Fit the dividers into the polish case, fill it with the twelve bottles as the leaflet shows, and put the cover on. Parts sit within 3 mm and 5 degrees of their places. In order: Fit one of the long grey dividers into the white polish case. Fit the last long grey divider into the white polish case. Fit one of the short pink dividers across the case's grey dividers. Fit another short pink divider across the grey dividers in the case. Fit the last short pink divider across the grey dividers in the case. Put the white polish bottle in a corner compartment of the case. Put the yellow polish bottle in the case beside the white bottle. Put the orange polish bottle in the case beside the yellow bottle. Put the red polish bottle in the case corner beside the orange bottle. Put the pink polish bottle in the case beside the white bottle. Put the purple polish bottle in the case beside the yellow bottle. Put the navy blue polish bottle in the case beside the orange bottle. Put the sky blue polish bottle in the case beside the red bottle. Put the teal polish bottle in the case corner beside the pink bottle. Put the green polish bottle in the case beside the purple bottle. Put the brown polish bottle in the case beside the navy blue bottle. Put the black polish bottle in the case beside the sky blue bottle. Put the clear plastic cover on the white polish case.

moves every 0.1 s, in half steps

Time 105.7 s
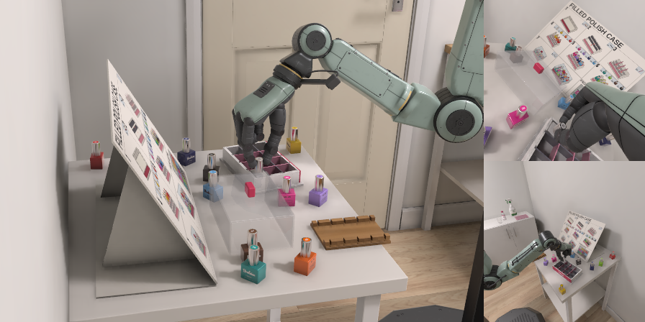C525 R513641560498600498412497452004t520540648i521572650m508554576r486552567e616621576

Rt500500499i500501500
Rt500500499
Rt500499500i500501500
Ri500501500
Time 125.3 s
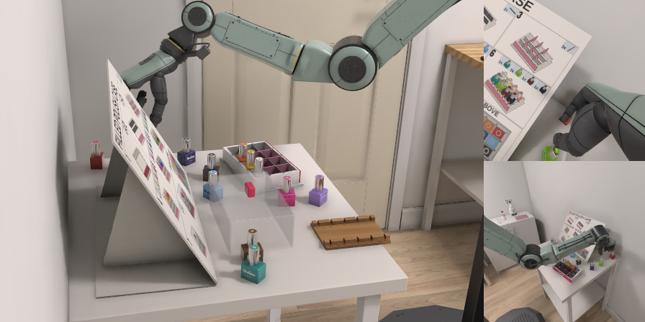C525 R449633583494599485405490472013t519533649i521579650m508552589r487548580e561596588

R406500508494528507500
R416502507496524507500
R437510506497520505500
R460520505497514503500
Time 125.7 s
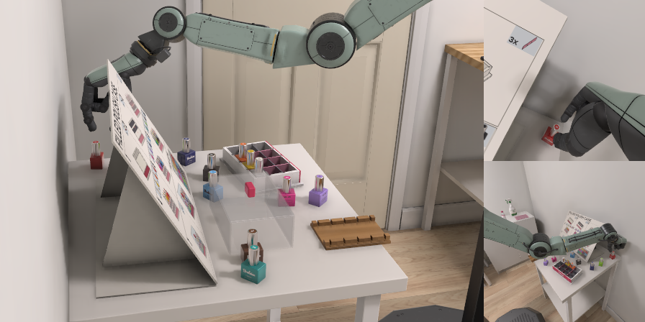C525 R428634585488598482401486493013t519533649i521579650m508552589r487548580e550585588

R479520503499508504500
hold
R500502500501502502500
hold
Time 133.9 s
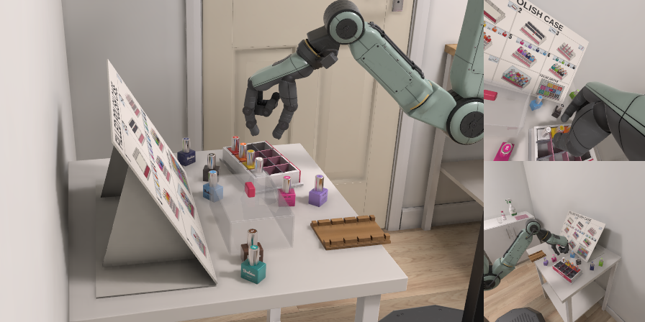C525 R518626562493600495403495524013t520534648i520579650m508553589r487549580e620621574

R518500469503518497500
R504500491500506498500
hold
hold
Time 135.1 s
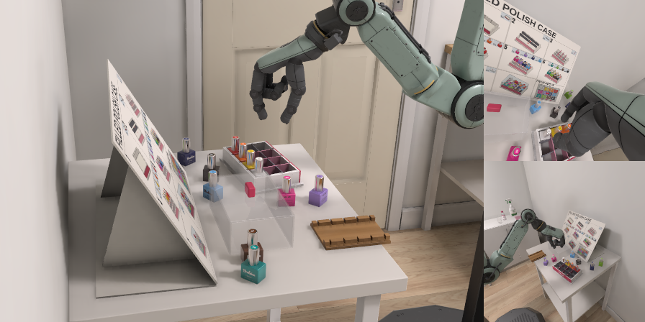C525 R520615558495600496405496532013t520534648i520579650m508553589r487549580e619611573

R500460500e502460500
R500460500e502460500
R500460500e502460500
R500460500e502460500
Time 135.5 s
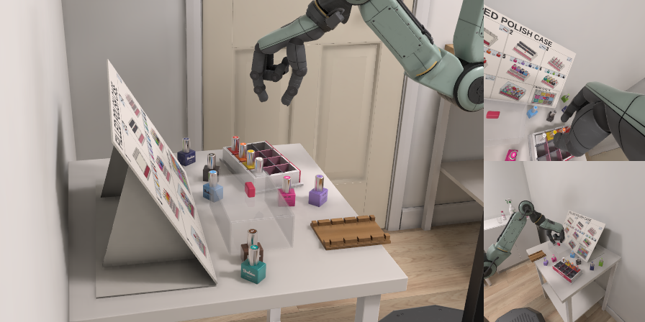C525 R520605558495600496405496532013t520534648i520579650m508553589r487549580e619602573

R500460500e502460500
R500458500e500460500
R500460500e502460500
R500460500e502460500
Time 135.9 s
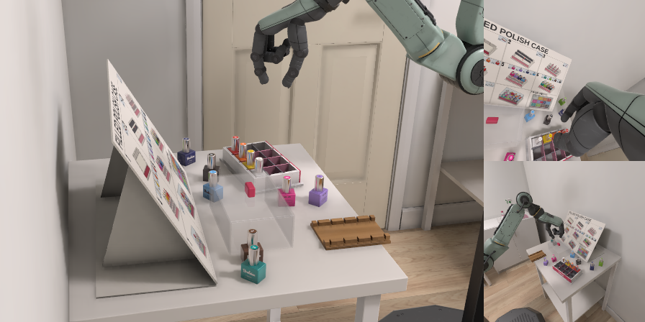C525 R520596558495600496405496532013t520534648i520579650m508553589r487549580e619592573

R500460500e502460500
R500462500e502460500
R500468500e506460501
R500478500e510468502
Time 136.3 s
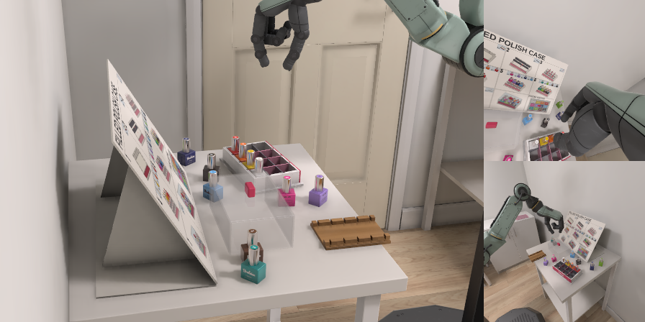C525 R520587558495600496405496532013t520534648i520579650m508553589r487549580e619583573

R500490500
hold
hold
hold
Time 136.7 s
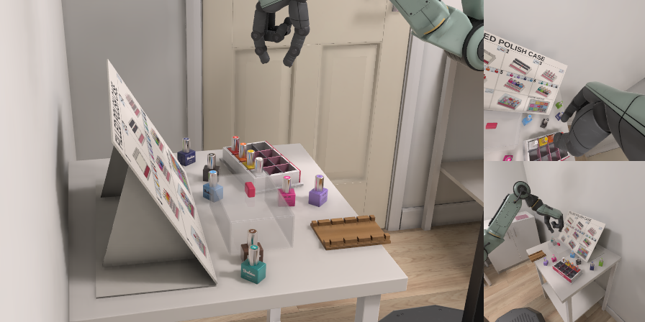C525 R520586558495600496405496532013t520534648i520579650m508553589r487549580e620582573

hold
R500526500500506500500
R500556498500514498500
R503580495500520498500
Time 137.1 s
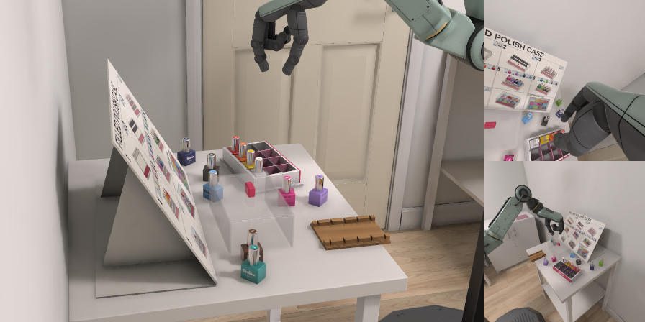C525 R520592557495600497407497537013t520534648i520579650m508553589r487549580e622582574

R504594493502524499500
R507602487503526497500
R514600477500528498500
R526584459500528498500
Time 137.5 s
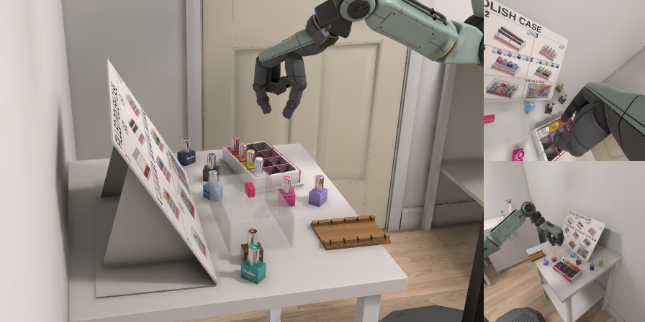C525 R522611555497600499415498552013t520534648i520579650m508553589r487549580e627582575

R536570445501526496500
R530566452501524496500
R518568469500520498500
R506560485499516498500
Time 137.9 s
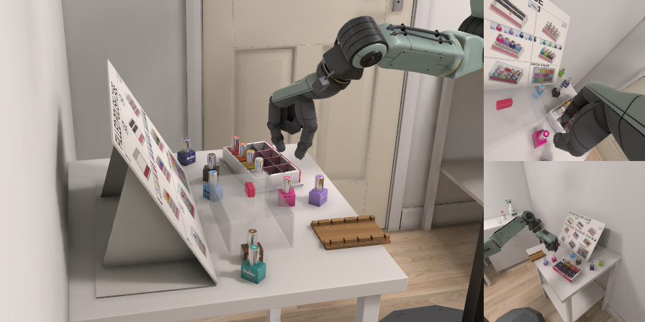C525 R528630545499600500428499569013t520534648i520579650m508553589r487549580e625582574

R501546496499510498500
R500524500
R502506500500502500500
hold
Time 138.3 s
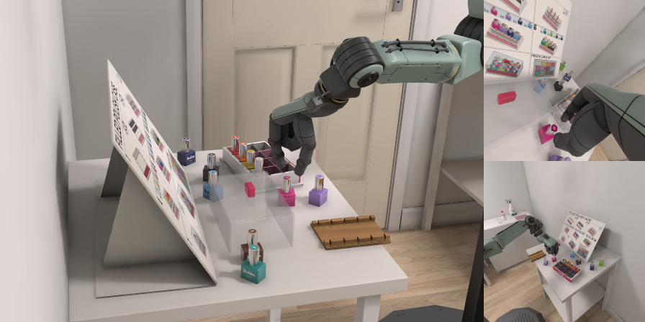C525 R529636544500600500432500573013t520534648i520579650m508553589r487549580e624582573

R500498500
hold
hold
hold
R495518497t500503500i500496500
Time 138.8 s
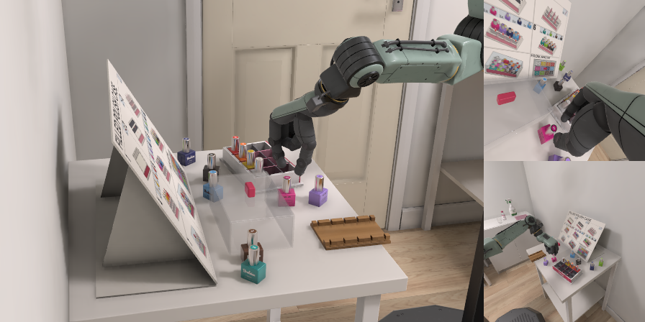C525 R529636544500600500432500573013t520534648i520579650m508553589r487549580e624582573

R490534491t500504500i501494500
R492530492t500504500i501494500
R497520497t500504500i501494500
R500510500t500503500i501494500
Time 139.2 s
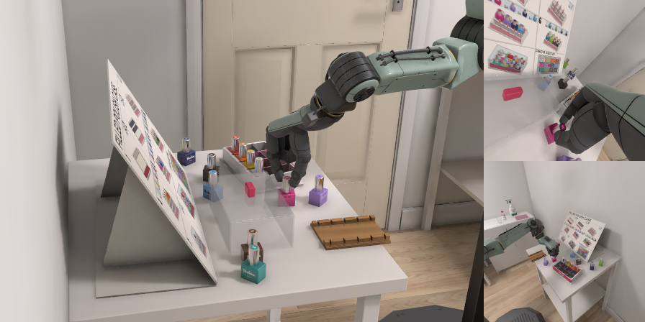C525 R527643543500600500432500573005t520538649i521572651m508553590r487549580e622582572

Rt500499500i500498499
Rt500504499i500495498m500500499r500500499
Rt501508498i501492497m500499496r500500496
Rt501509498
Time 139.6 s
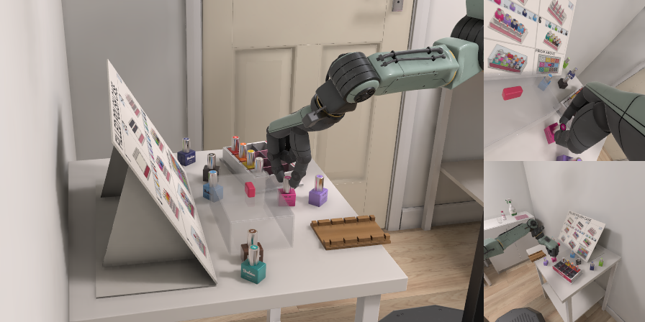C525 R527643543500600500432500573004t520538648i521571650m508552587r487549577e622582572

R500498500500498500500i501491498m500500496r500500496
R500486500499492498500t500509498m500500496r500500497
R500476502499484498500m500500496r500500497
R500476502499474498500m500500496r500501497
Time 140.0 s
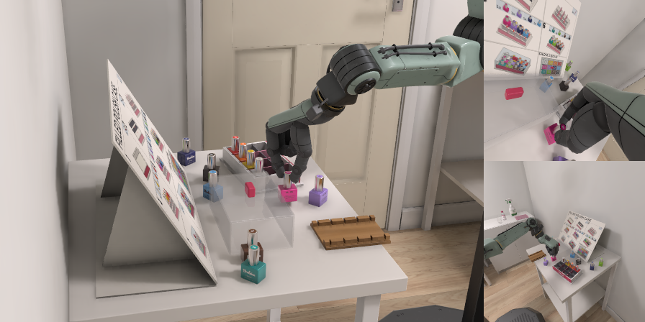C525 R527640543501600499427501568004t519539649i521570651m508552583r487549573e624582573

R500478502497466497500
R497480503497464497500t502508498m500500496r500501497
R497480505497466497500
R497482505497466497500m500501497r500501497
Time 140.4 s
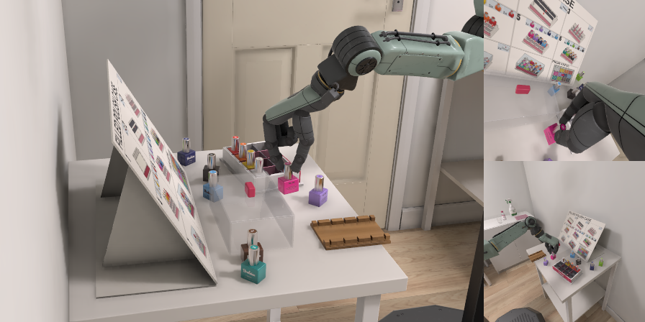C525 R527636544504600498412504547004t519539649i521570651m508552578r487550570e629582576

R497482505499466498500
R496484507499466496500
R496484509497464495500m500501499r500501499
R493484511499464496500
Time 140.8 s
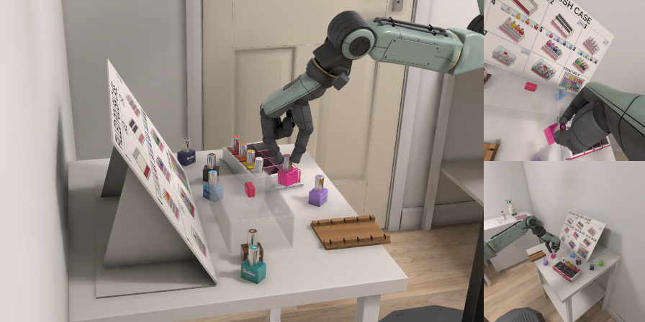C525 R526631545508600498402508518005t519539649i521570651m508554576r487551568e631582577

R493484511499466496500
R493486511499466496500
R493488513499466496500
R492490515501466496500
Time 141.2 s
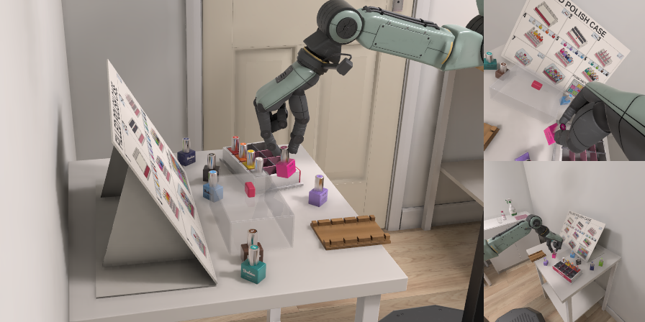C525 R524629548512599500401512491005t519539649i521570651m508554576r487552567e630582576

R492492515501466496500
R492492515501464494500
R492494517501464494500
R492494517501466496500
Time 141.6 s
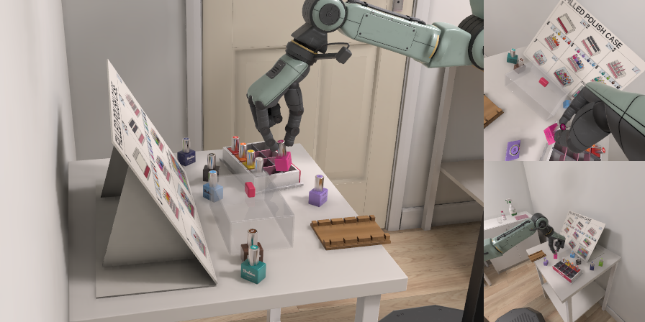C525 R523627552515599505408515465005t519539649i521570651m508554576r487552567e625582575

R492494517501466496500
R492496515503466495500
R492498515503466495500
R492498517503466495500
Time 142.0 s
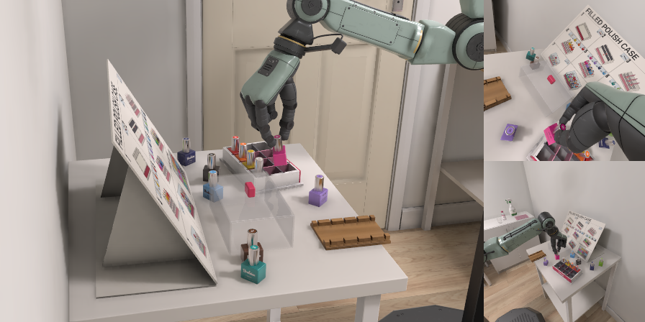C525 R521626555516598511421519442005t519539649i521570651m508554576r487552567e618581575

R492498517503464497500
R492500515503464497500
R492502515503466497500
R493506513503466495500
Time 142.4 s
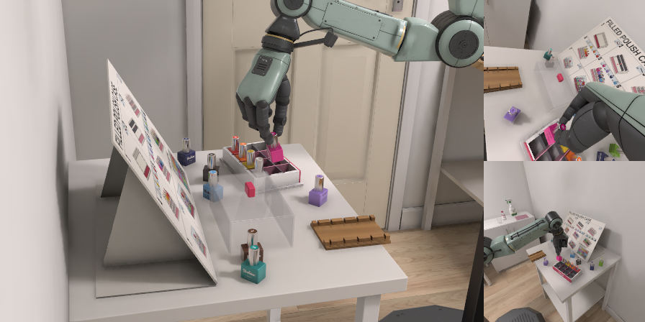C525 R520627559514597517440522423005t519539649i521570651m508554576r487552567e611580575

R496512509503466497500
R497520505502474499500
R500524502502484499500
R500516500502492499500
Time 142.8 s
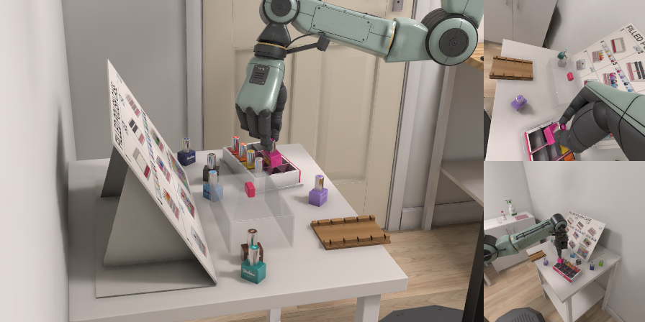C525 R519631560513597522455525414005t519539649i521570651m508554576r487552567e606580576

hold
hold
hold
hold
R500504500498502501500
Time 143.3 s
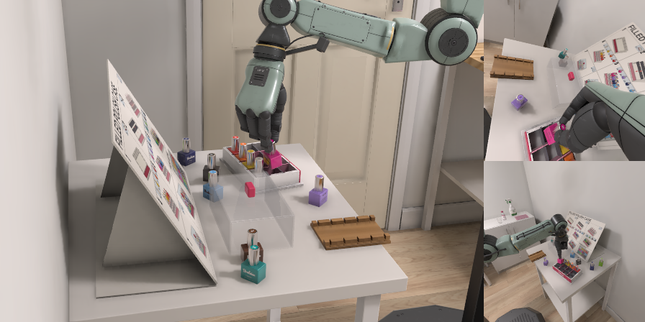C525 R519631560513597522455525414005t519539649i521570651m508554576r487552567e606580576

R500508500495504503500
R500510500
R500510498
R499508496497500503500
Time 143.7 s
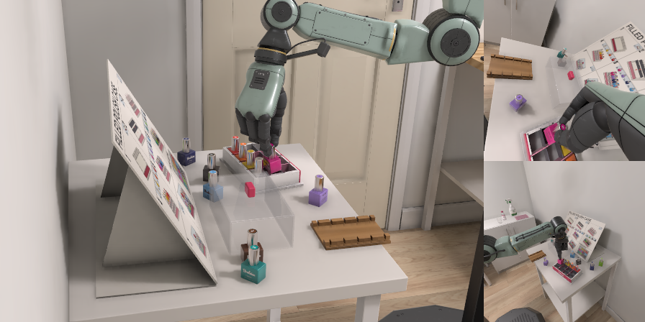C525 R519634560512597519453522415005t519539649i521570651m508554576r487552567e607580576

R500506498492500506500
R506504508484500508500
R511506515476500513500
R510510519476500515500
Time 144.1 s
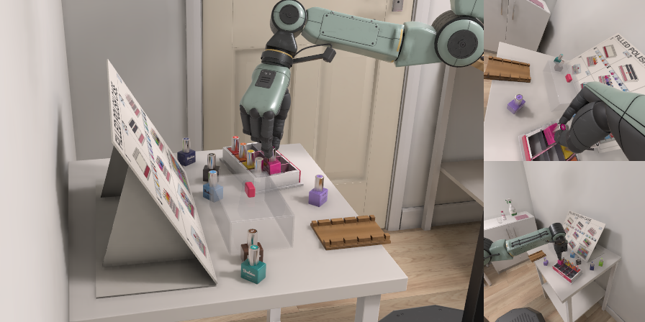C525 R520635561504600506452507413005t519539649i521570651m508554576r487552567e612581577

R510514517478500513500
R505518512486500509500
R503522505
R500520500
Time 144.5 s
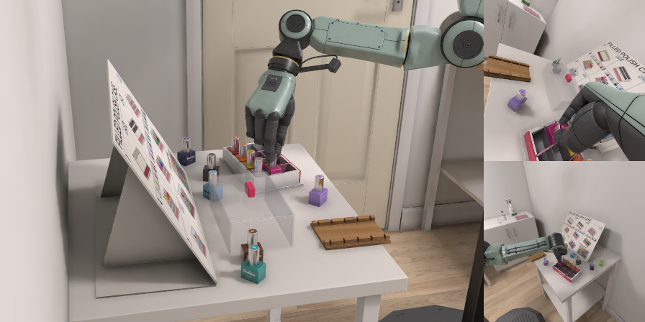C525 R521639563498600497452496412005t519539649i521570651m508554576r487552567e616581577

R500516500
hold
R500502500
hold
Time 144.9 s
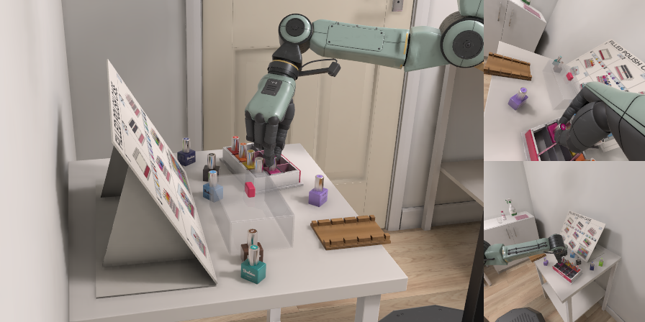C525 R521641563498600497452497412005t519539649i521570651m508554576r487552567e616581577

hold
Rt502507498i501494498
Rt500502499i500498499
Rt500499500i500501500
hold
Rt500499500i500501500
Rt500499500
Rt500497500i499503500
Rt500494500i499508500m500499503r500499503
Rt500495500i499507500m500499504r500499506
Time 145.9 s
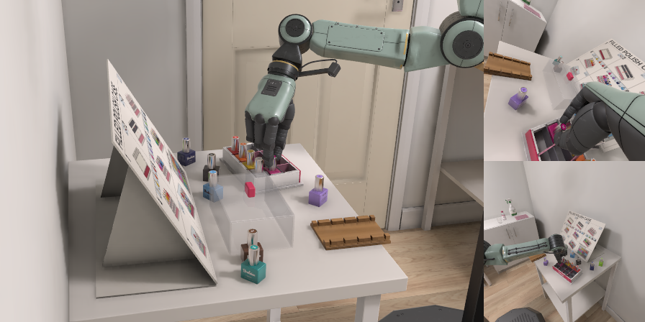C525 R521641563498600497452497412012t519534649i521575651m508554577r487551568e616581577

Rt500498500m500499509r500499506
Rt500501500i500501499m500500506r500499507
Rm500501505r500499506
R500496500i500499500m500500503r500498505
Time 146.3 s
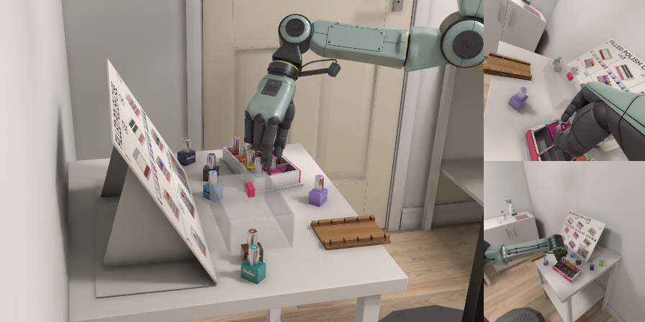C525 R521641563498600497452497412015t519533649i520580650m508553585r487549577e616581577

R502480499500498498500m499500503
R508464494500494498500
R524464477502484500500m500500502
R545472459502474500500
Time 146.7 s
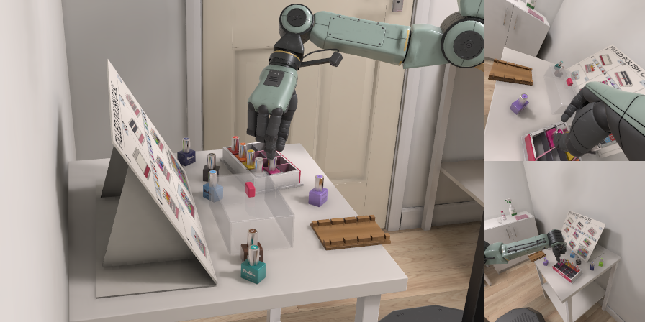C525 R523635561499600498458498409014t519533649i520579650m508553588r487548580e617581577

R558484448502470499500m500500502
R562496445502470499500
R557502450500472498500
R547506458500476498500
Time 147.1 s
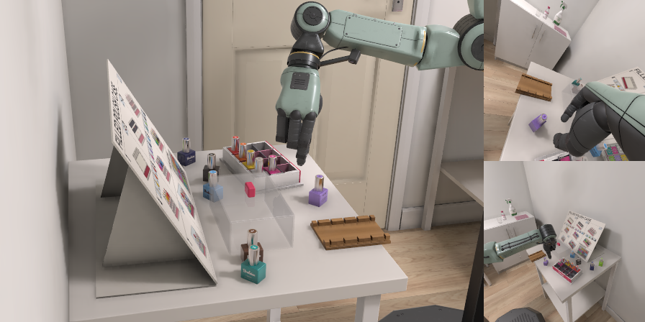C525 R536633549499600500479500402014t519533649i520579650m508553590r487548580e623582576

R532514471500482500500
R519522482498488500500
R508516494
hold
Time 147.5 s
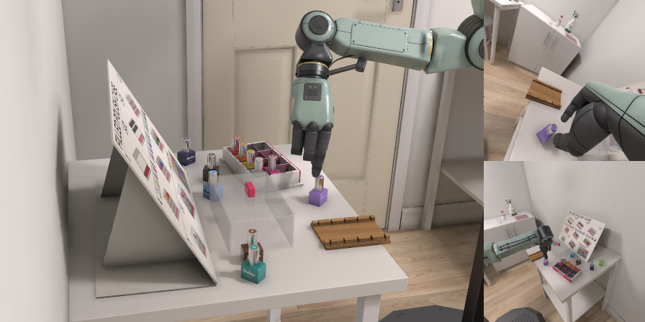C525 R541636545500600500488500401014t519533649i520579650m508553590r487548580e626582575

R500500500500500500500
hold
hold
R506516499t500502500i500497500
R513534499t500505500i500494500
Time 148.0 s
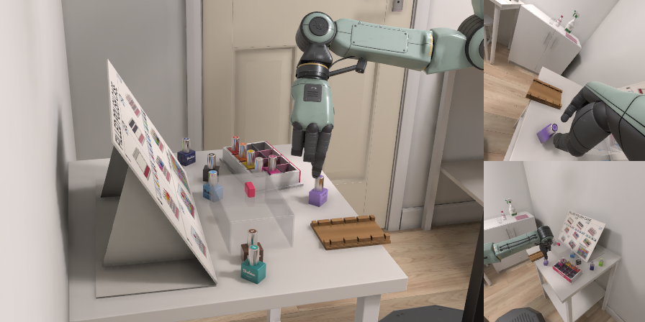C525 R542638545500600500488500401013t519533649i520578650m508553590r487548580e626582575

R511532498i500494500
R504520499t500504500i501494500
Rt500504500i501494500
R500502500t500504500i500498500
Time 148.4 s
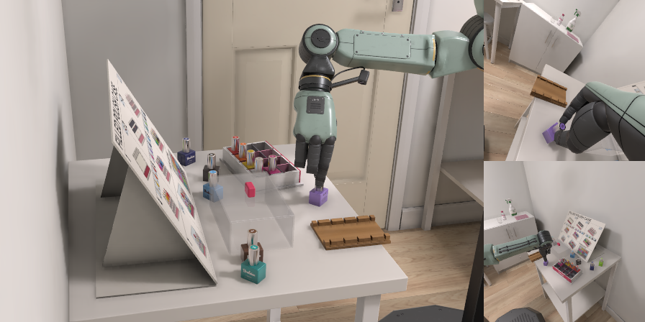C525 R543643544500600500488500401006t519538649i521572651m508553590r487548580e627582575

Rt500502499i500496498
Rt501505498i501492497m500499497r500501498
Rt501508498i502490497m500499496r500500496
R500496500t501509498
